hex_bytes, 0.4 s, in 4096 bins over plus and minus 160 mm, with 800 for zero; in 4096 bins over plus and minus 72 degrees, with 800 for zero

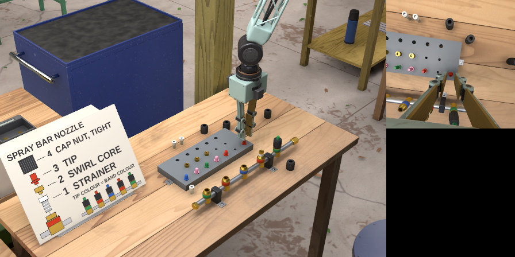R 196 1166 1668, 1 100 -1, 72 0 69, 26. Base. Camera 1248, 0 57 82, 100 0 0

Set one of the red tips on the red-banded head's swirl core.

807801852800800800DA4800800800
